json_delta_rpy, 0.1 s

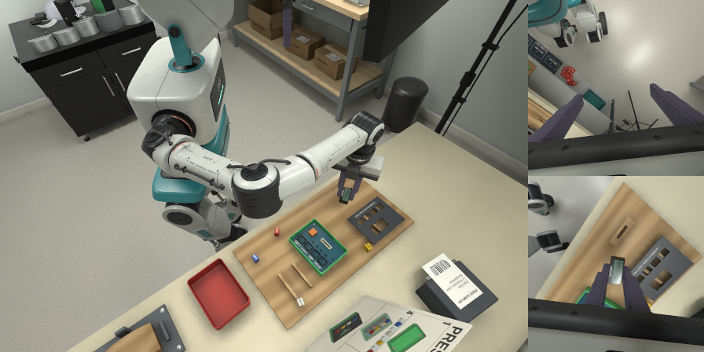R 526 -228 953, 0 0 -100, 93 -36 0, 25. L 347 271 1195, 0 0 -100, 0 100 0, 128. Base. Camera 342 -722 1662, -7 62 -78, 100 5 -5

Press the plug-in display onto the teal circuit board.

{"right": {"position": {"x": -7.4, "y": -16.5, "z": -0.5}, "rotation": {"roll": 0.0, "pitch": 0.1, "yaw": 7.7}, "grip": 0.12}}
